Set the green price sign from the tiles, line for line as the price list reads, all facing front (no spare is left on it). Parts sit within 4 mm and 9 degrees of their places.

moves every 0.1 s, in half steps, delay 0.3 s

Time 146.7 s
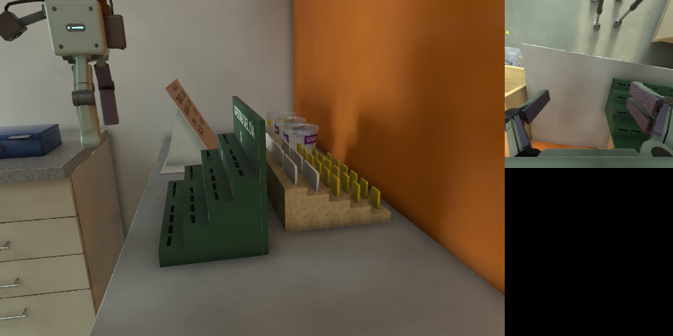C518 R452527362500600500471500596120e395509306

hold
B502502502
B507508507
B513517513
B520525519
B525532524
B528536527
B530538529
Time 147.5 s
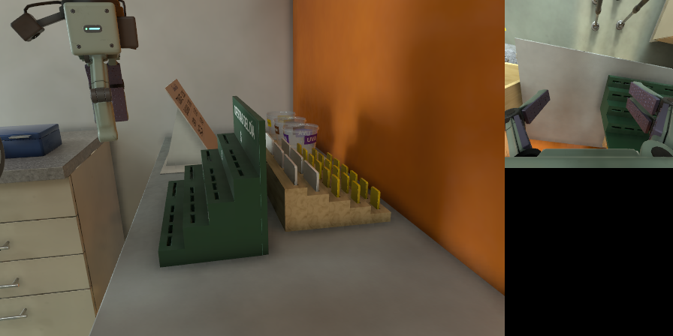C518 R454527371500600500468500595120e398509311

B529538529
B528536529
B525532526
B520526520
B515519514
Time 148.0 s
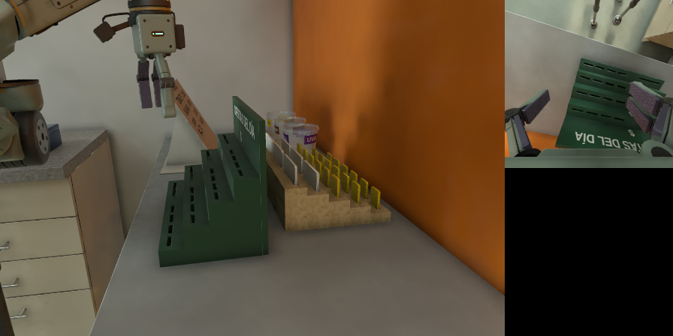C518 R461527404500600500460500591120e412509342

B508510508
hold
hold
hold
hold
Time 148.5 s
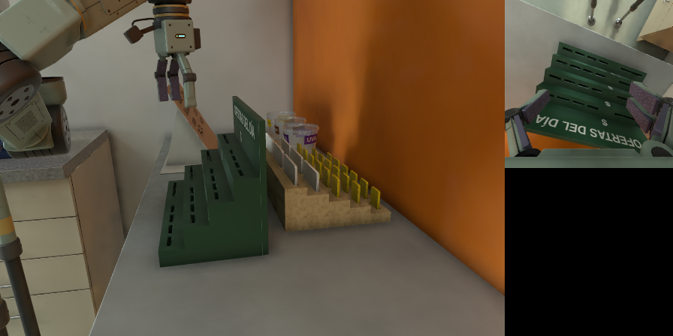C518 R464528429500600500453500588120e419509363

hold
hold
R510494518502508501500e498472511
R521488539503520502500e507454523
R527482552506538506500e530464531
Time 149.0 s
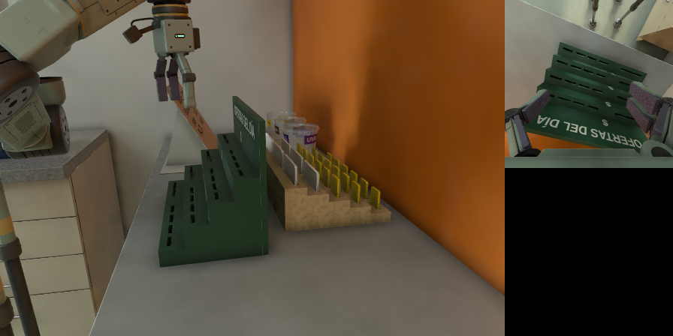C518 R464527428500600500453500588120e419509363

R533482558506554509500e554488534
R534482556508562510500e562498536
R530484554507562511500e554500534
R527482555506562513500e552500534
R529484553506562513500e546498536
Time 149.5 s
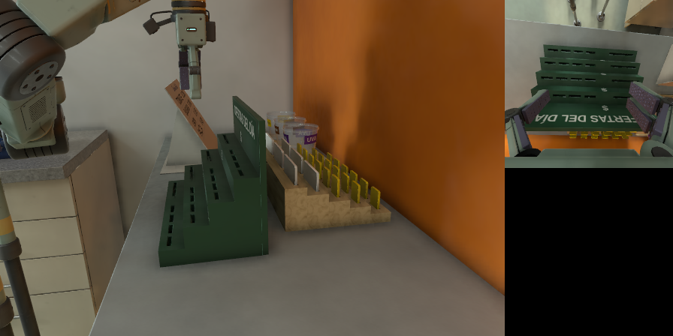C518 R470524439496600504479495598120e426502369

R528484550505562515500e538498533
R526484549504562517500e531490533
R526484549504562517500e529490532
R526484549501562517500e527490533
R525486546500562519500
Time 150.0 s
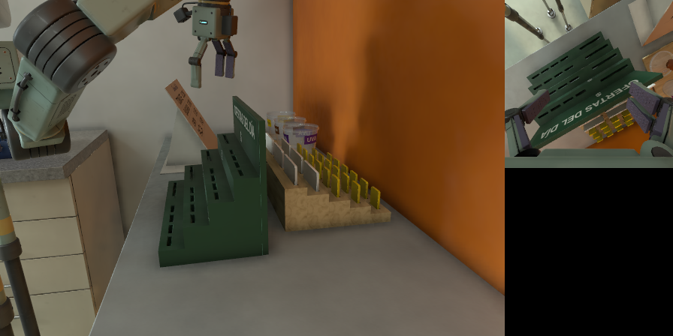C518 R479519454488598515542492590120e439501379

R525486546499560521500e521486534
R525484546501558522500e528496534
R526484549500560523500
R525486546497560524500e522492537
R524484548496560526500e527500540
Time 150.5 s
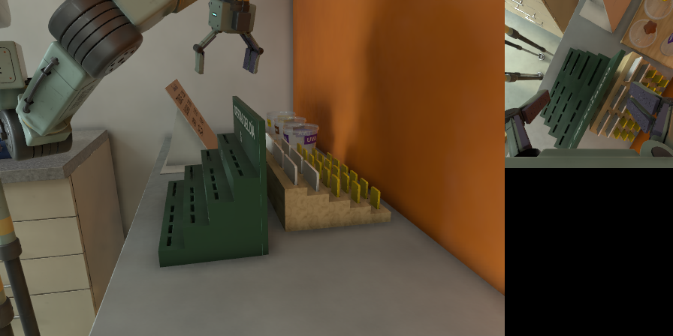C518 R486515467481595524585504552120e446497389

R526484549495558527500e526498542
R527484547495556527500e528502543
R526484549495556527500e525500544
R528486550494556529500e525504546
R529482553493556531500e529504553
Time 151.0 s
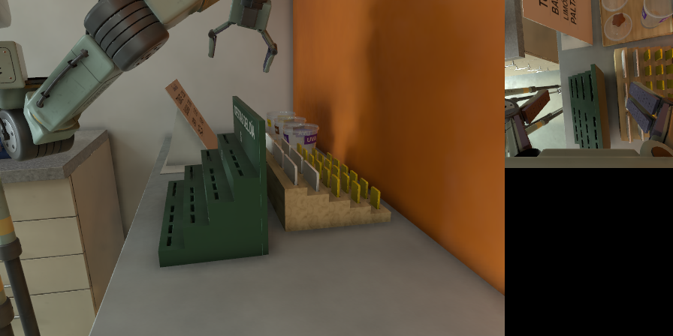C518 R493510480473591533596529500120e453496400

R530484554490554531500e524498557
R530482558489554533500
R530482558490550531500
R530482554493540526500
R525484546494528517500
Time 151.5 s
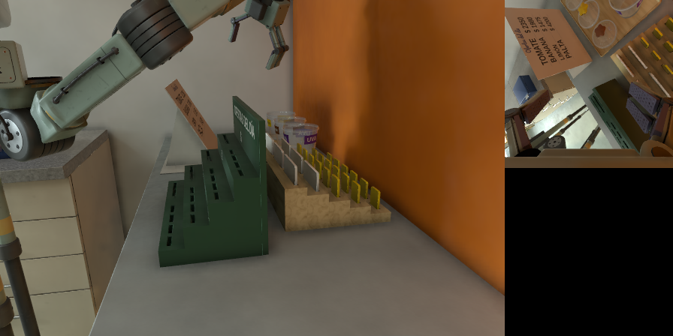C518 R501506494467585541571551452120e460496414

R518488535498514508500
R511492523
R507498511
hold
hold
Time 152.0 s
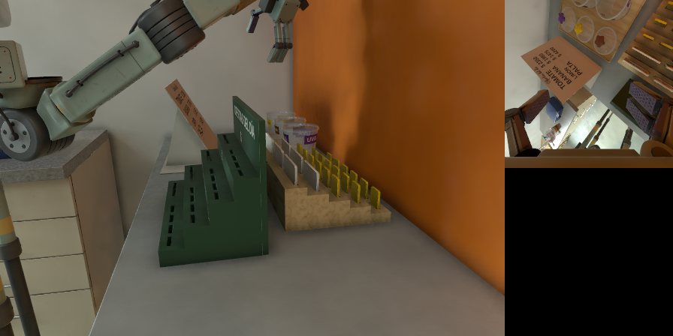C518 R507502506463581546545559433120e464494432

hold
R512512488497500498500
R523526474492502498500
R535540463486504496500
R543552454478504494500
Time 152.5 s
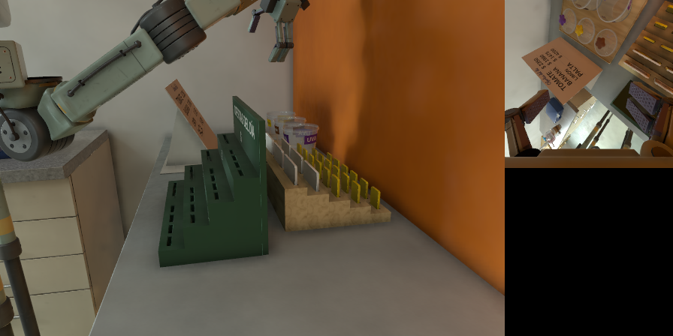C518 R508502507464581546546558433120e464494434

R551564444469506490500
R559574438463508487500
R565578429458508484500
R566580428457508483500
R564576431459510482500
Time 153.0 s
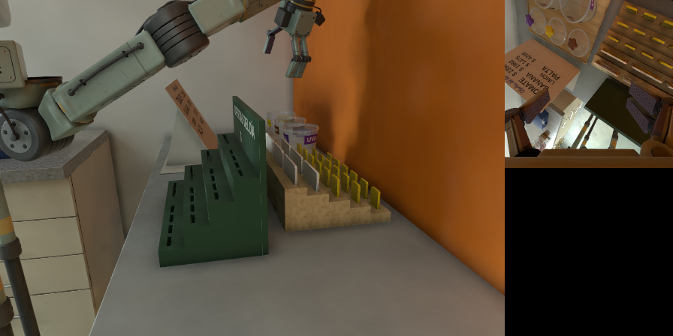C518 R519516495471591530545541421120e465496435

R560570436464510482500
R555560442470506484500
R547552451475504487500
R536542461480504490500
R527534472488504493500
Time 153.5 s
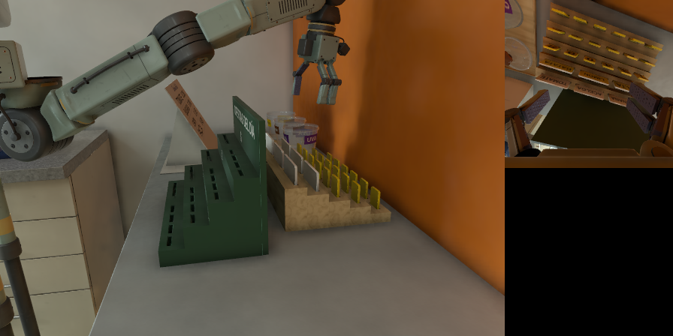C518 R536536477485599498542504409120e467500438

R521524478
R514516485
R509508494
R503502499
hold
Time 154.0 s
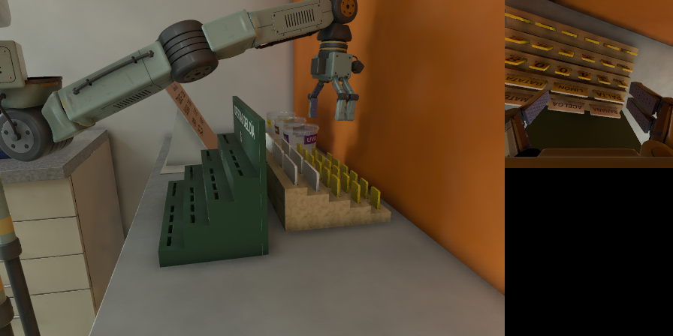C518 R544545468491599487539491408120e469504438

hold
R506516506502504497500
R513532513504508493500
R519548519507516488500
R521556523511522486500
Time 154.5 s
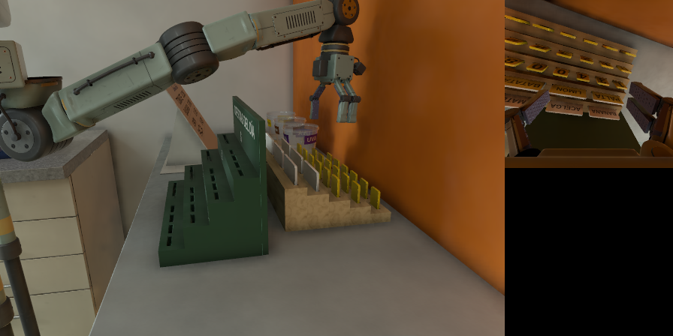C518 R544546467491599487539491408120e470505438

R523560524512522484500
R523556524514522485500
R518546520512518488500e499508478
R515534514508512491500
R510524511506506494500
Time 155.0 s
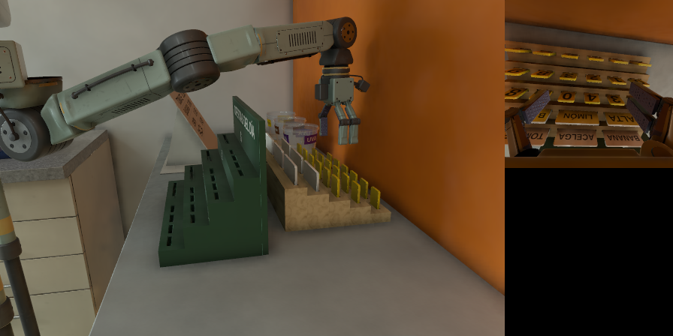C518 R550560473502600496522495403120e471509432

R507516507
R502508504
hold
R500500500
hold
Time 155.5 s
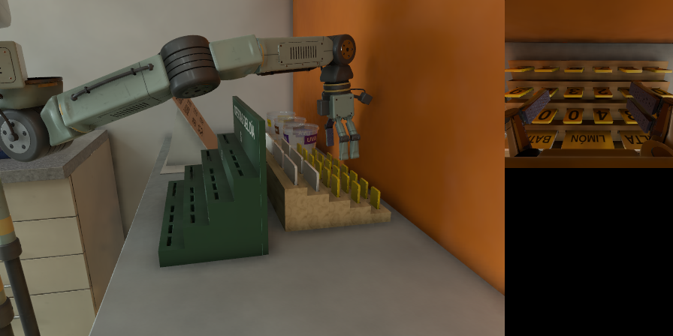C518 R553567476507600501514500401120e471511429

R499498502500500500460
R486486508498492499460
R472472515497480501460
R460454522497464501460
R456442525496448502460
R456438525495440504460e493488496
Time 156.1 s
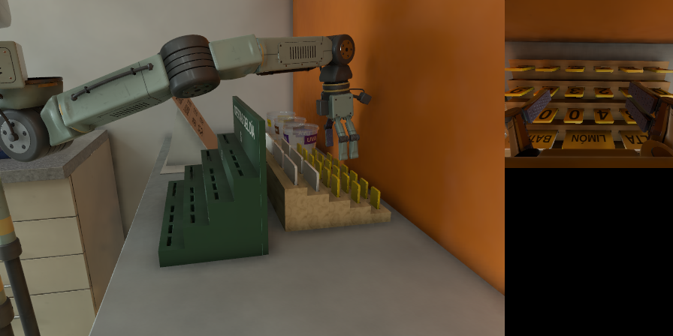C518 R552567477507600501516500401115e471510429

R454440525497436505460e496492495
R454448525497436505460
R450452528498436503460
R445460532498436503460
R442468533498436503463
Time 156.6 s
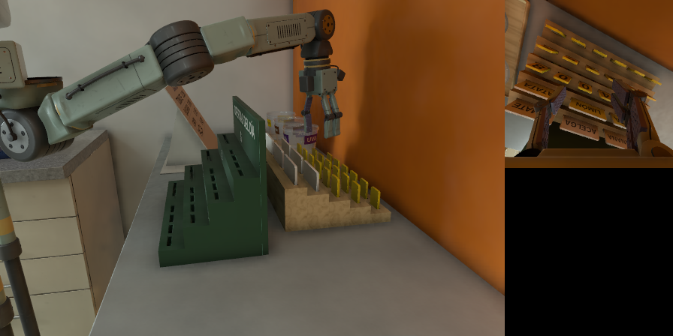C518 R540552484505600500559497419072e468505426

R440478536498436503500
R435490540498436503500
R433508541497438505500
R435524537498442503500
R452538529501458503500
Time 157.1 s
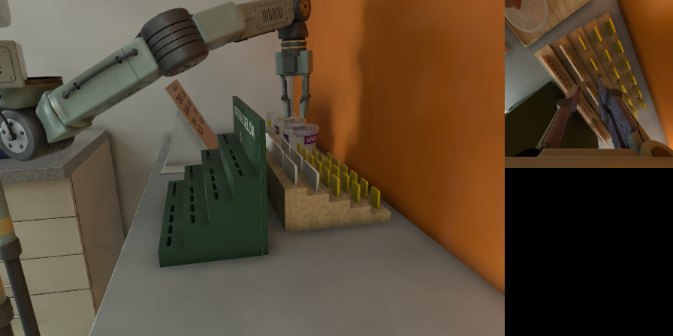C518 R527542491503600501592497462031e466500425

R470544519501474503500
R486542508
R496530502
R500516500
R500506500
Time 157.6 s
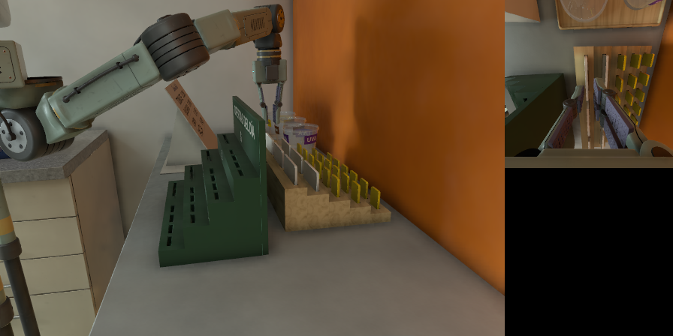C518 R511549501501600500599499512016e467503423

hold
hold
R500510500500498500500
R501520498
R501526498
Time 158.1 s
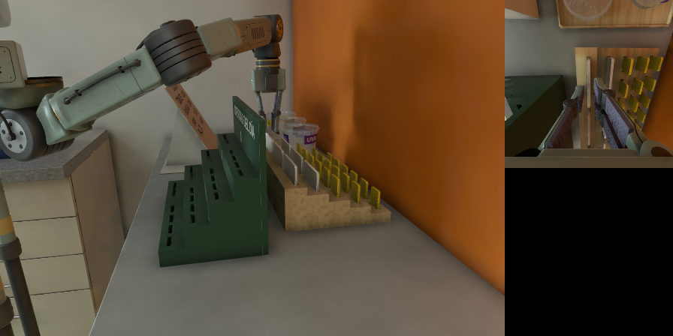C518 R510553501500600500599500513016e467505422

R500526500
R500522500
R500516500
hold
R500502500
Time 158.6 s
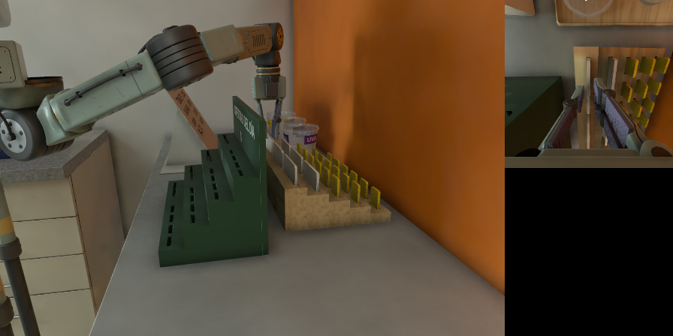C518 R510559501500600500599500514016e468507422

hold
hold
R500500500500500500484
hold
hold
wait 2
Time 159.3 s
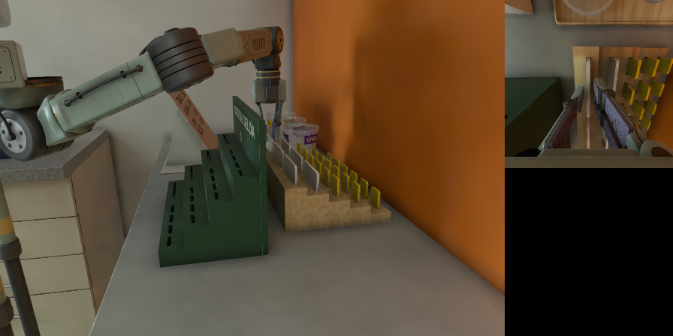C518 R511560501500600500599500514015e468508421

hold
hold
hold
R500498500
R500494500
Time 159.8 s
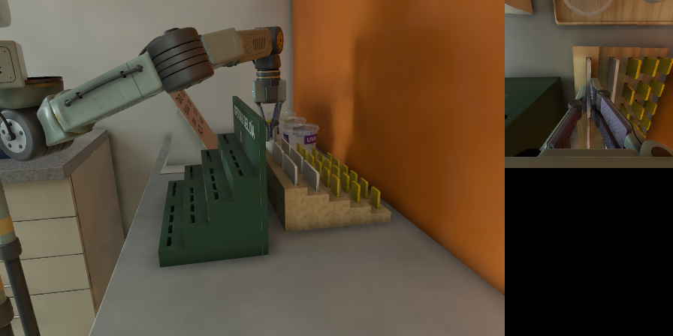C518 R511560501500600500599500514004e468508421

R500484500
R500470500
R500450500
R500428500
R494418506500510500500
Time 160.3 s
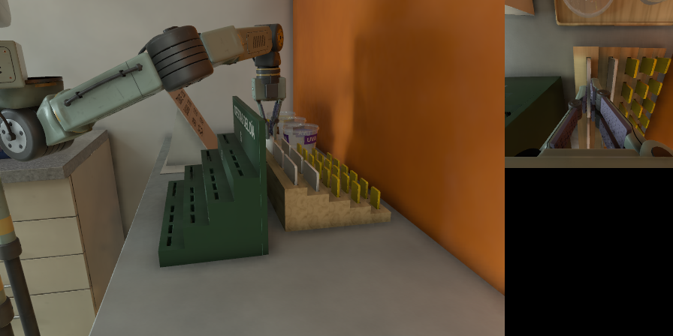C518 R511558501500600500599500514004e468507421

R482426515500530500500
R472434523500548500500e493478524
R463448529500558500500e495484523
R459458531500562500500e496486521
R456462529500564500500e497488520
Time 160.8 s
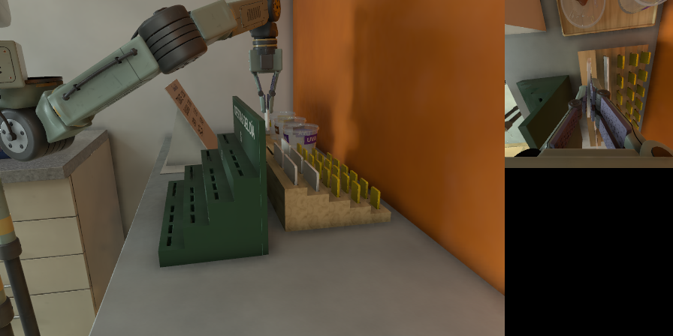C518 R509541502500600500600500504004e465499425

R454466528500564500500e494484517
R454470525500564500500e495490516
R453470523502564501500e493486512
R455470517502564501500e495490509
R455468512500564500500e495490509
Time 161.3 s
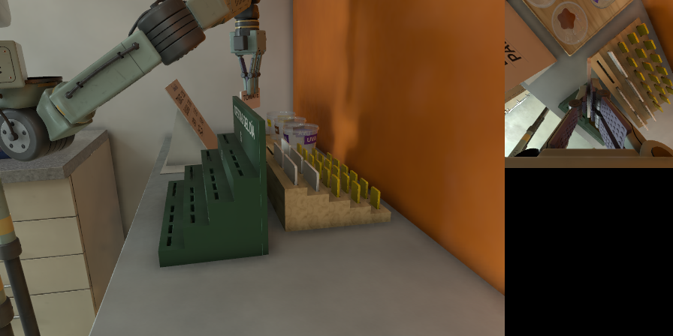C518 R497528511501600500583499444004e464495431

R454470507500564500500e490484501
R455470496500564500500e491488495
R461468483502564501500e491490485
R468470471502564501500e495498478
R475472461500564500500e489492468
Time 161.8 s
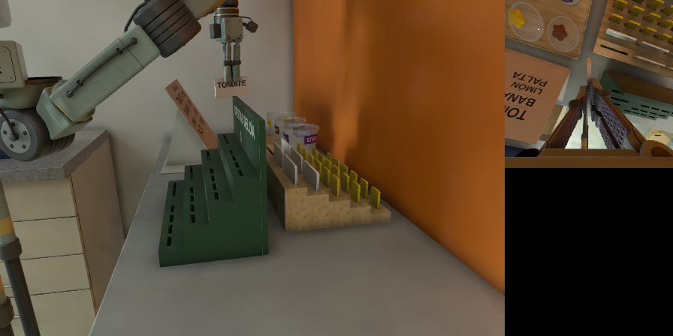C518 R484519514502600500536499407004e462491433

R484478453500566500500e480482460
R492484448501566503500e477482453
R498490447502564501500e480492452
R502496443500564500500e481496451
R508502441500564500500e479498450
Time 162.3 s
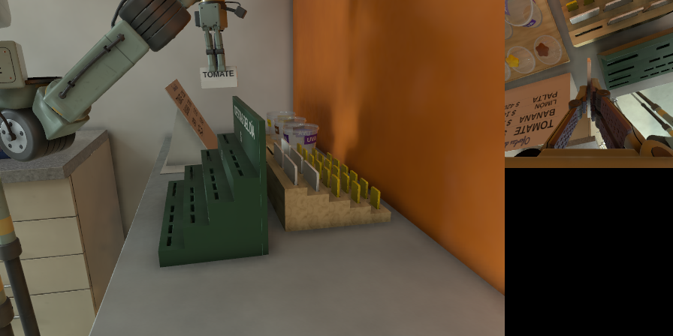C518 R477512504502600500477501403004e458488425

R510508442502562501500e479498450
R512518442502564501500e489514449
R515528446500564500500e496526453
R515542453500564500500e488518455
R512556461500564500500e479508454
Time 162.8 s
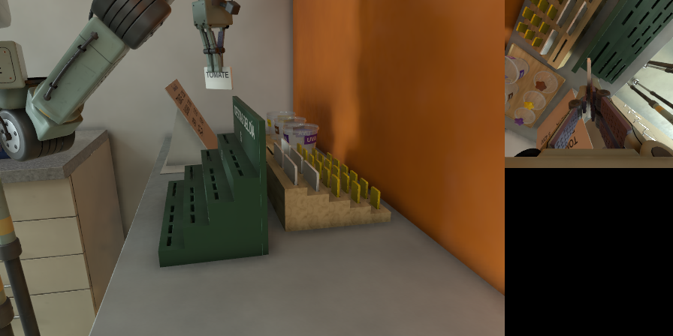C518 R478513489502600501426502433004e453487411

R508564472502552501500e482508461
R506572483502534501500e491518469
R502568492500516500500e502522478
R501556498
R500542500
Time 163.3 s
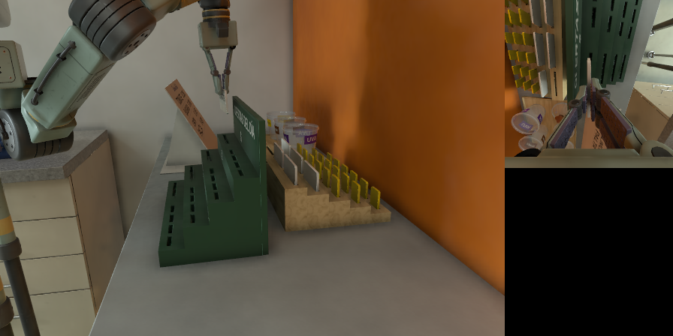C518 R481527478502600500402502480004e449491398

R500530500
R500516500
R500506500
hold
hold
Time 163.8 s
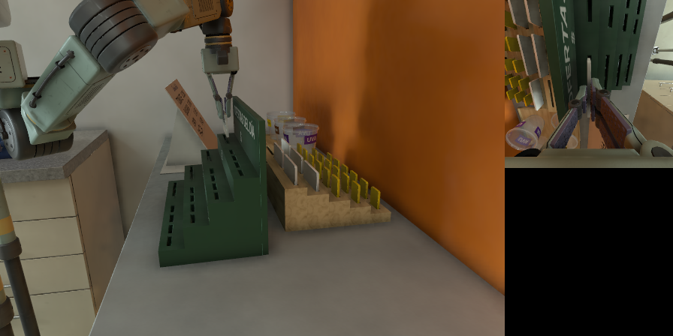C518 R482539478502600500401502484004e450496395

R499500497
R499502494
R500504496
R501508498
R500512500
R500512500
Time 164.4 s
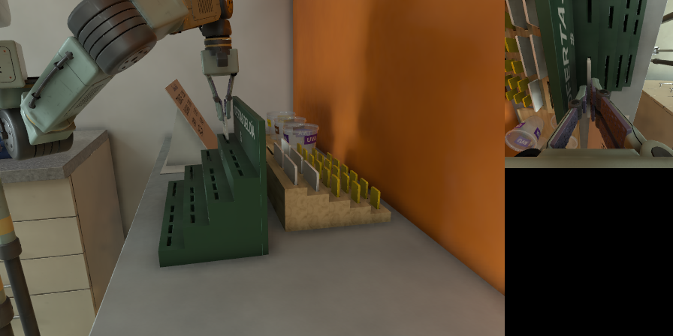C518 R482540477503600500401503484004e450497394

R500510500
R500510500
R500512500
R500510500
R500510500
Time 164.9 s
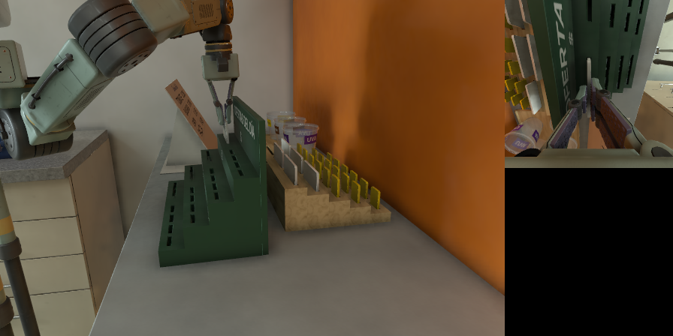C518 R482543477502600500401502484004e450498393

R500512500
R500512500
R500500500
R500498500
hold
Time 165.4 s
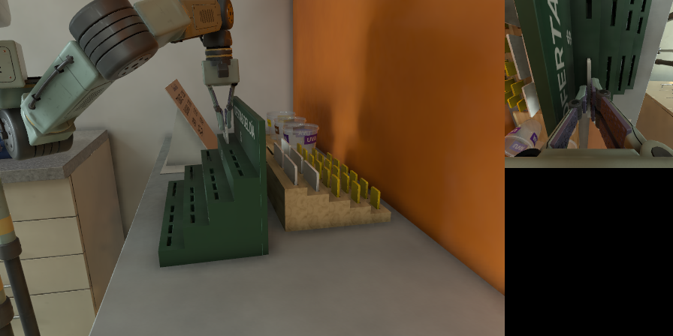C518 R482546477502600500401503484004e451499393

hold
hold
hold
R500500500500500500510
hold
hold
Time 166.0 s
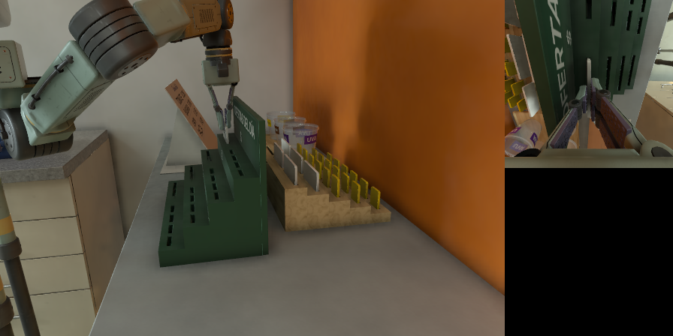C518 R482545477502600500401502484004e450498393

hold
hold
R500498500
R500494500
R500484500
R500470500
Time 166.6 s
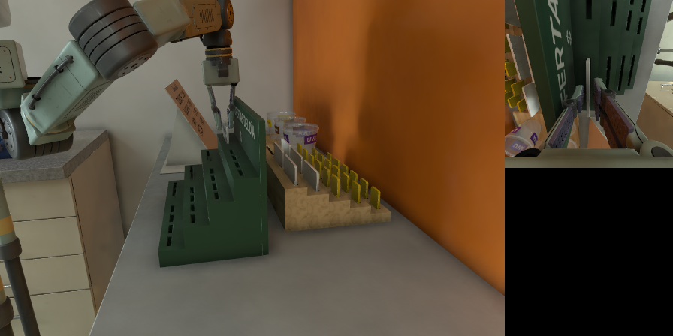C518 R482545477502600500401502484016e450498393

R497462493500496500500
R494460487500488500500
R491458476500472500500
R490456463500452500500
R493460458499442502500
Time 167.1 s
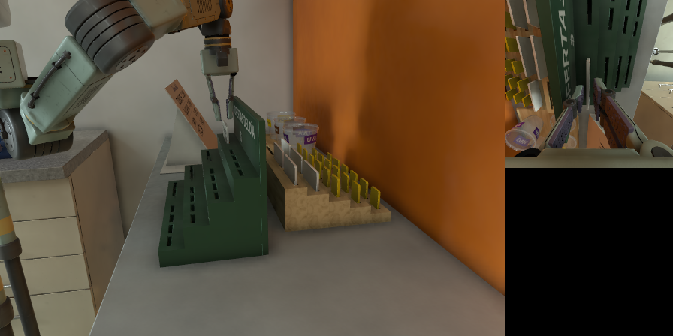C518 R481539476503600500402503482016e449496393

R497462456497438501500e504528482
R504466460497440501500
R509470459497438501500e494510487
R518474459497440501500e488500488
R523476463497440501500e485490491
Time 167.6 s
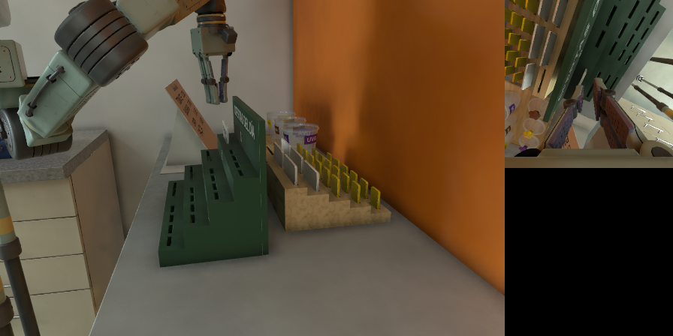C518 R480527466502600501421503439016e448500388

R531482470498440499500e491494495
R537488471498438499500e492492498
R539492475498438499500e499496502
R540496478498440499500e500492504
R542502481498438499500e503496507
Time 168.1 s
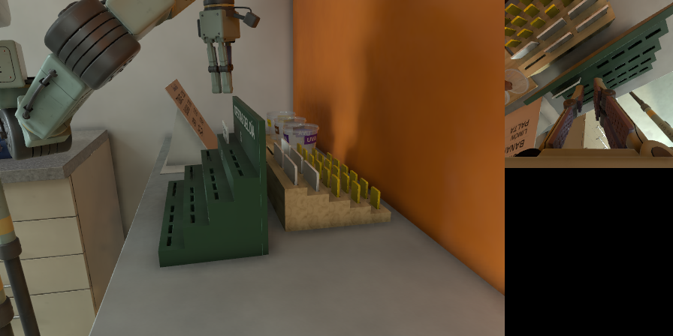C518 R485521457502600501461501408016e446501385

R545504483498438499500e511504509
R544508485500438500500e508500510
R543512487500440500500e513504510
R542514489498440499500e517512511
R544518490498438499500e511504509
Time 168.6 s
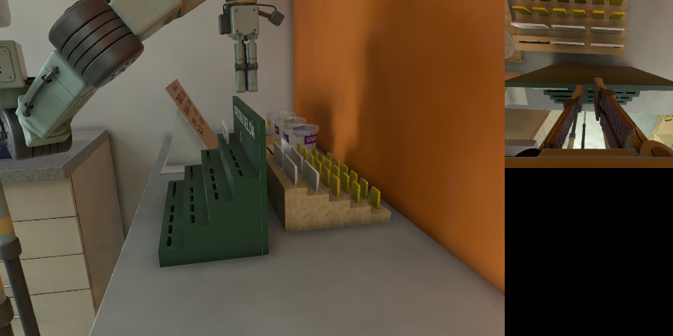C518 R496521451501600501518500402016e446500387

R542522489498438499500e510508506
R539524486499438497500e516520505
R536530487500438500500e511514505
R536536484500438500500e504508500
R530540486501438498500
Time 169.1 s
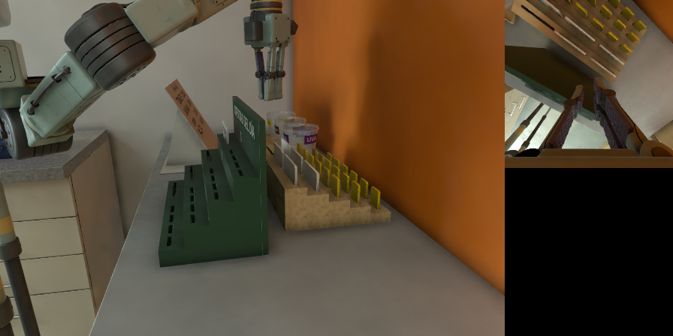C518 R508525448500600500568500427016e450502389

R524546484501438498500e506528490
R518554485500438500500e498516487
R511558486498440499500e496518483
R506558490498452499500
R504558493500470500500
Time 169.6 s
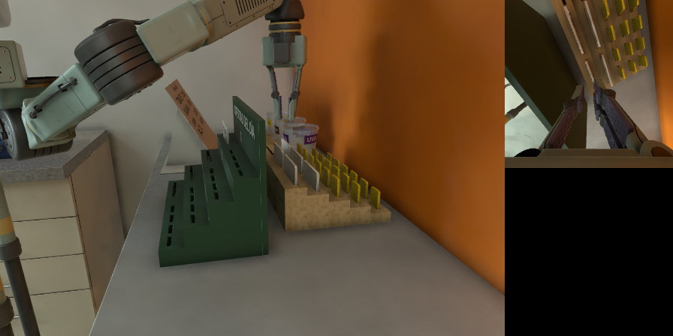C518 R516535444500600501597500476016e452507389

R502550497500486500500
R498534499e493508489
R500518500e491492495
R500508500
hold
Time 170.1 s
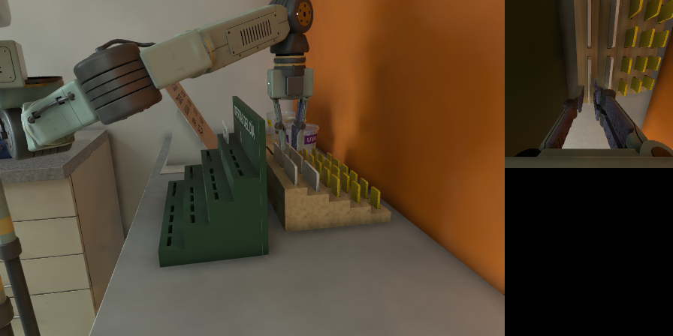C518 R518551441500600500599500514016e452514385

hold
hold
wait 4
R500512500
R502522501
R503526499
